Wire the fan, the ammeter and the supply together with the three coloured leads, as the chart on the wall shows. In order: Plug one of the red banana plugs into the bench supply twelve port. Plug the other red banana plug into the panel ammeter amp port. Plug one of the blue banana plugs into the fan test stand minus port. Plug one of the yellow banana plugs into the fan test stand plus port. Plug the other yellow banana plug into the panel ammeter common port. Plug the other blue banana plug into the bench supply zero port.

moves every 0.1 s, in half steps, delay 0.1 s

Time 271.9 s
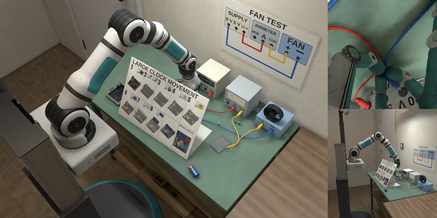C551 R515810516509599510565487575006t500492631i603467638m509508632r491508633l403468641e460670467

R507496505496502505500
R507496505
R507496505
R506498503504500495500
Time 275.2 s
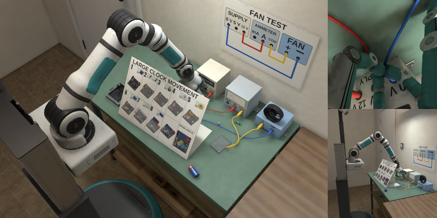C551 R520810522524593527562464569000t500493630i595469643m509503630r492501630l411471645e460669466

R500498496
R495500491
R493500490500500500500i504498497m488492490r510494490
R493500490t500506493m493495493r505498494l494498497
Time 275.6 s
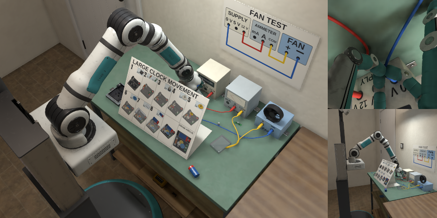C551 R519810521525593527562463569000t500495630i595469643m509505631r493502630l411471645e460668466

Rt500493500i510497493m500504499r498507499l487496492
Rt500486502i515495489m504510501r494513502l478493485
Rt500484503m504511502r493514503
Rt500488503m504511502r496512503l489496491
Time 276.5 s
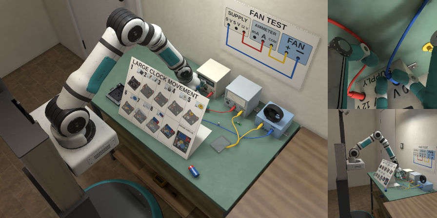C551 R518810520524593527562464569028t500478633i609464633m513518633r487516632l387463629e459667466

R501496497496500502500r500503501
R498496496496500505500i503499497
R495494494493500508500r500503501
R493490490489502510500r500503501
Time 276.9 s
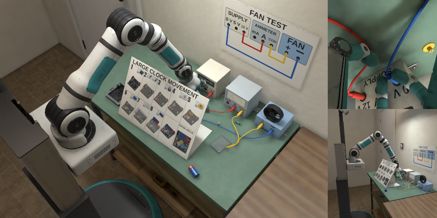C551 R518810520522595524564468570029t500477633i612463630m513518633r487518633l387463629e459667466

R489480488485504515500
R488466486481504516500r500499500
R488446486480504517500
R489430488482504518500
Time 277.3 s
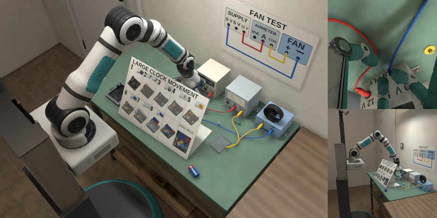C551 R515803517512599511568484571029t500477633i612463629m513518633r487519633l387463629e457664465

R493414490485504515500
R495406496488502511500t500499500m501502500r499501500
R496414509491498509500t500495500m503505500r497504500
R491430522495496507500t500492500m505507500r495506500
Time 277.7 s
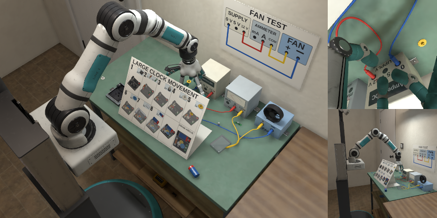C551 R513785516503600502570496571032t500476633i612463629m514519633r486520633l387463629e453658462

R479438538496494505500t500490503m507508503r493508503
R465438550497494504500t500489507m507509507r493509507
R458440553t500491509m505507508r493510510
R456444550500498500500t500491510m507510511r494508510
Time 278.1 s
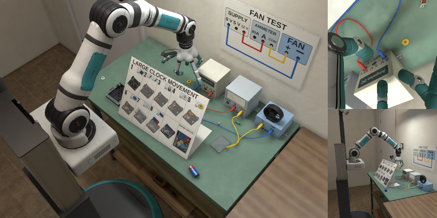C551 R507773526501600500568499574058t500463639i612463629m521529639r478530640l387463629e447655463

R465456536500498500500t500491507m507509508r493509507
R477472521t500490503m507510504r493509503
R491484509t500489501m507509501r493509501
Rt500489500m506509500r494509500
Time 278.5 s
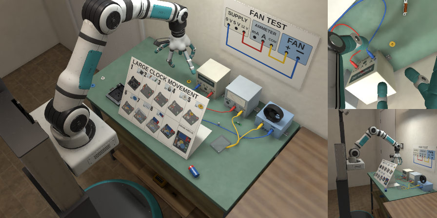C551 R502766532501600500567499574084t500451646i612463629m530541646r470541646l387463629e443653464

Rt500491500
Rt500495500
hold
hold
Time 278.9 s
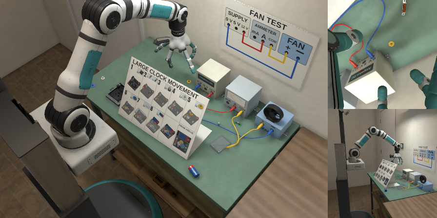C551 R502766532501600500567499574099t500442646i612463629m534546646r466547646l387463629e443653464

hold
hold
hold
hold
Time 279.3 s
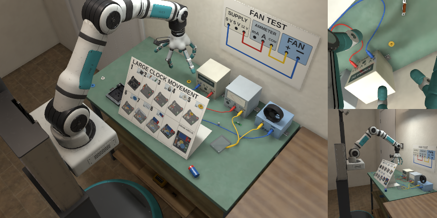C551 R502766532501600500567499574099t500442646i612463629m534547646r466547646l387463629e443653464

hold
hold
hold
hold
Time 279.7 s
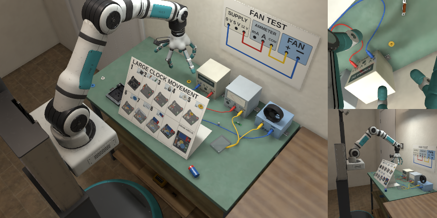C551 R502766532501600500567499574099t500442646i612463629m534547646r466547646l387463629e443653464

done
